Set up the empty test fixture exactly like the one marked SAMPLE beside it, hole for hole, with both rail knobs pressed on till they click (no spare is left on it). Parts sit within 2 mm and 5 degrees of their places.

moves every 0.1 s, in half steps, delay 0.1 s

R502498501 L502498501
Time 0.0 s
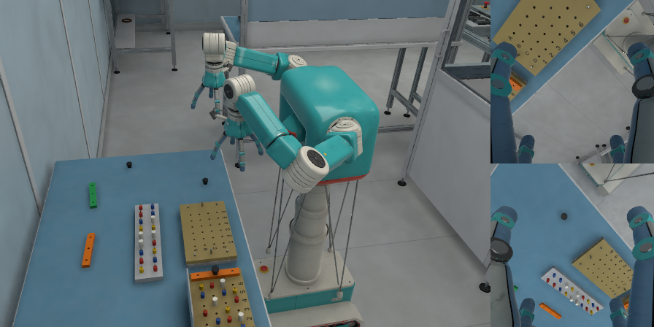C534 R481675601500600499522499402126t500427623i572500623m500572623r428500623e485653666 L501684536501600500478500598126t500573623i573500623m500427623r427500623e545662488

B499500503
B498500512
B496500526
R507496498 L507496498 B493500539
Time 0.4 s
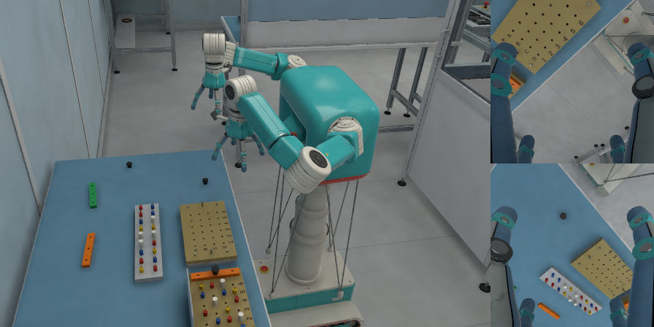C534 R481675599500600499524499403126t500427623i572500623m500572623r428500623e485653665 L503684535501600500476500597126t500573623i573500623m500427623r427500623e547662488

B491502550
R503496500 B490503560
R498498499 L500498500 B488504569
B487506577
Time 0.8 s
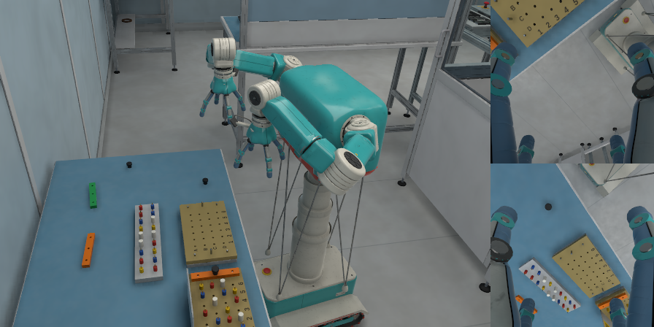C534 R489675589500600499535499406126t500427623i572500623m500572623r428500623e484653654 L518684528501600500465500594126t500573623i573500623m500427623r427500623e568662487

L504496501 B487508584
R503496500 L503496500 B487510589
B487512592
B488514593
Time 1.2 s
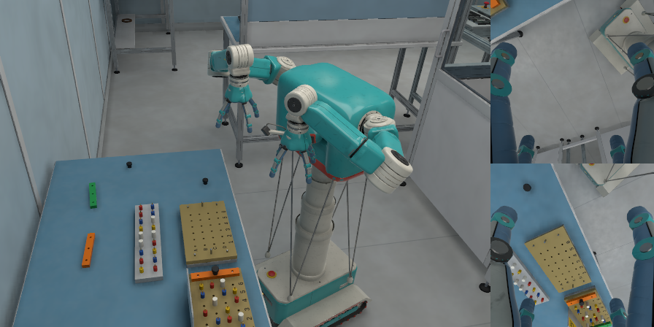C534 R503675574500600499555499416126t500427623i572500623m500572623r428500623e484653639 L545684520501600501445500584126t500573623i573500623m500427623r427500623e599662490

L502496501 B489516590
B492519585
B494520575
B496522561
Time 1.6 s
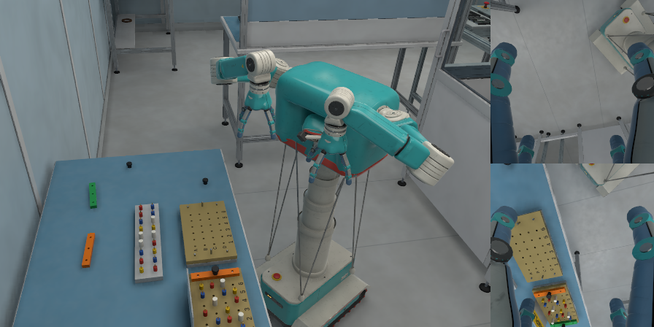C534 R518675563500600499570499428126t500427623i572500623m500572623r428500623e487653622 L570684518500600501430500572126t500573623i573500623m500427623r427500623e628662499

B498524542
L497498500 B500526525
R497498500 B506527513
L499496502 B516528511
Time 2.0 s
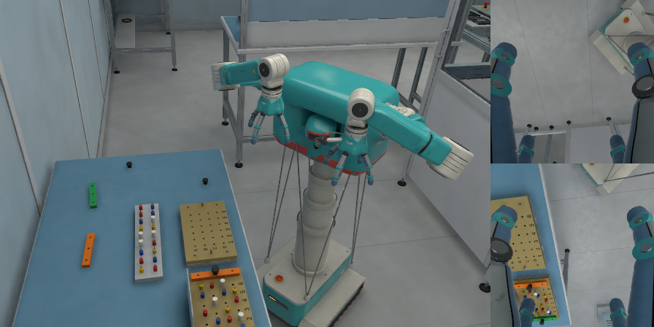C534 R526675556501600500577499436126t500427623i572500623m500572623r428500623e490653611 L582684517500600501423500563126t500573623i573500623m500427623r427500623e644662507

B528529504
B540528508
B551528516
B559528523
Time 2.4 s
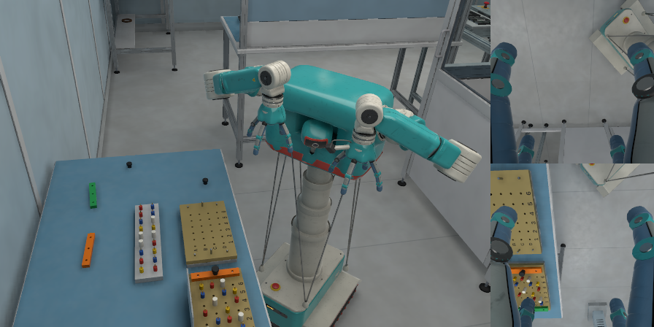C534 R525675540500600499583499444126t500427623i572500623m500572623r428500623e485653594 L584684506500600500417500556126t500573623i573500623m500427623r427500623e648662503

B562529526
B564529526
B562530523
B557530520
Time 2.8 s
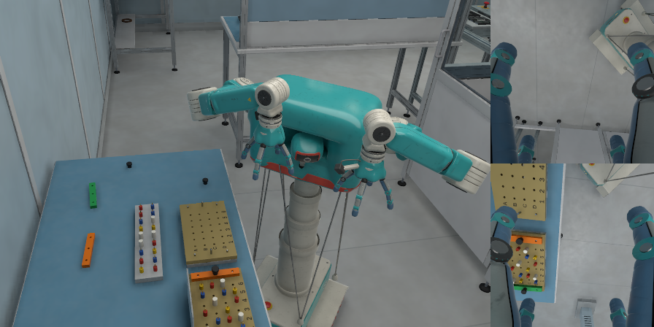C534 R522675510501600500590499456126t500427623i572500623m500572623r428500623e475653559 L586684485500600501410500544126t500573623i573500623m500427623r427500623e650662491

B548531512
B537532503
B523532493
B510533483
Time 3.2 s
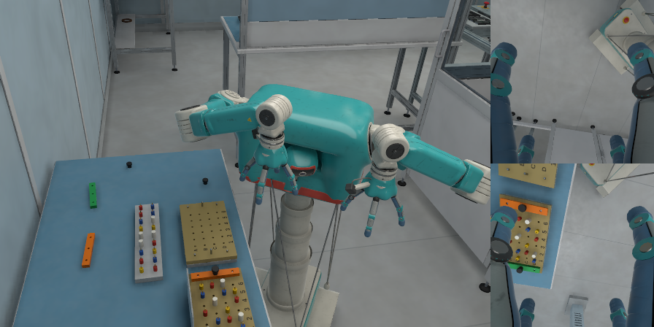C534 R522675489501600500593499464126t500427623i572500623m500572623r428500623e471653530 L588684470500600501407500536126t500573623i573500623m500427623r427500623e652662482

L502496507
hold
hold
hold
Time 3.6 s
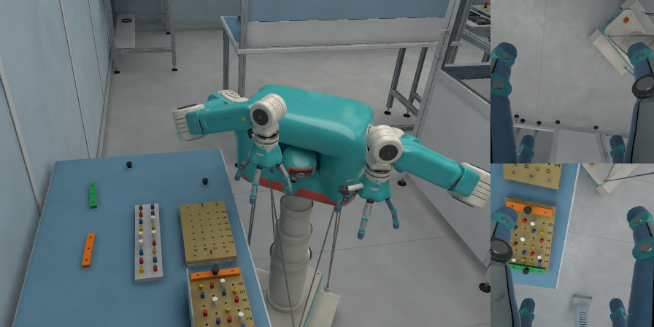C534 R519675489501600500592499461126t500427623i572500623m500572623r428500623e469653530 L583684467500600501408500539126t500573623i573500623m500427623r427500623e648662476

R502496504
hold
hold
hold
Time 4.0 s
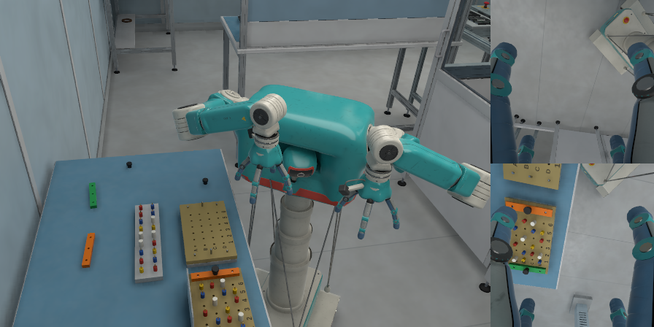C534 R519675489501600500592499461126t500427623i572500623m500572623r428500623e469653530 L584684467500600501408500539126t500573623i573500623m500427623r427500623e648662476

hold
R485504511t500505500i495500500m500495500r505500500e478498508 B500500500
R468512520t500512500i488500500m500488500r512500500e452494520
R445520532t500511500i489500500m500489500r511500500e428486537
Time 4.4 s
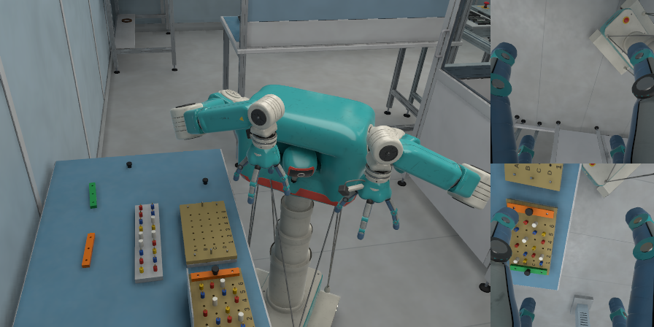C534 R516676490500600500592499461125t500431624i569500624m500569624r431500624e467653531 L583684467500600501408500539126t500573623i573500623m500427623r427500623e647662475

R429524545500502500500t500509499i490500499m500490499r510500499e413478553 L503496505
R420528553t500506499i490500499m500490499r510500499e406476567
R411534554t500505500i489500500m500489500r511500500e409478576
R408536552503502500500t500505500i488500500m500488500r512500500e415496575 L500500500
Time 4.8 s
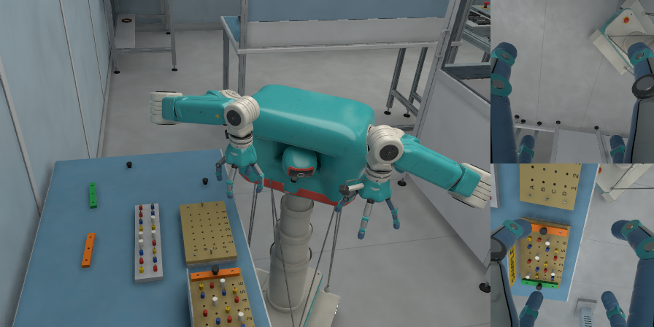C534 R503681498500600499592499460101t500442623i556500623m500556623r444500623e449649542 L584684468500600501408500539126t500573623i573500623m500427623r427500623e647662476

R409534554t500506500i488500500m500488500r512500500e420516572
R412534557t500508500i488500500m500488500r512500500e426524574
R410534556500502500500t500509500i488500500m500488500r512500500 L499496502
R409534554t500509500i494500500m500494500r506500500
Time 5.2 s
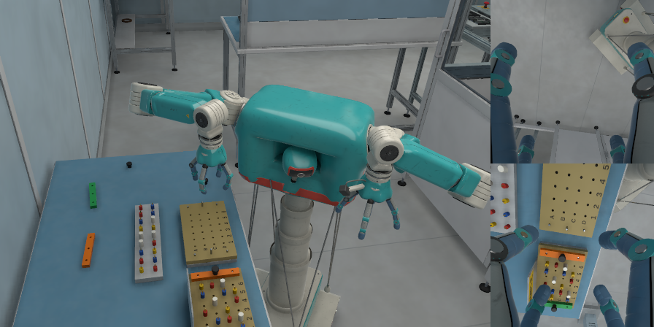C534 R481690511500600500591499459076t500451623i541500623m500541623r459500623e432651558 L584684468500600501408500539126t500573623i573500623m500427623r427500623e648662476

R410534553t500508500i495500500m500495500r505500500 L499498502
R410532553500502500500t500512500i496500500m500496500r504500500
R411532554t500504500i493500499m500493499r507500499
R411532554t500513497i477500493m500477493r523500493
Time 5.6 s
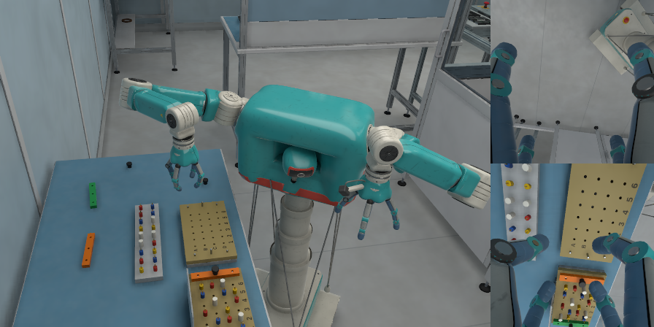C534 R462698522501600499591499458058t500463623i534500623m500534623r466500623e420656578 L584684468500600501408500539126t500573623i573500623m500427623r427500623e648662476

R409534554502502501500t500503499i497500499m500497499r503500499
R410534553t500513497i487500496m500487496r513500496
R411532554t500498502i511500503m500511503r489500503
R411532554500502500500
